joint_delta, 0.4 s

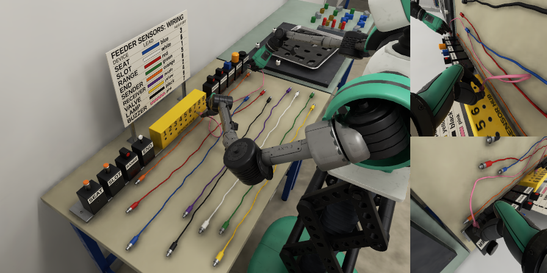R joints 41 50 -35 52 84 -55 -136, 589 -499 62, 67 -34 -66, -4 87 -48, 2, tips 15 36 124, 15 61 125, 7 45 63, -10 43 56, -22 42 51. L joints 52 18 -72 75 42 -36 -51, 585 -39 62, 70 9 -71, 2 99 15, 3, tips 15 -34 124, 16 -59 126, 7 -45 63, -10 -43 55, -22 -42 51. Torso joints 385. Base. Camera 55 764 840, 40 -61 -69, -84 -55 -1

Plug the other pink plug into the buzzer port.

R495497506499504514490498t501508498i502491498m500500501r500500500l500500500 L496502499496486521496497t501491498i502509497m500500500r500500500l500500500
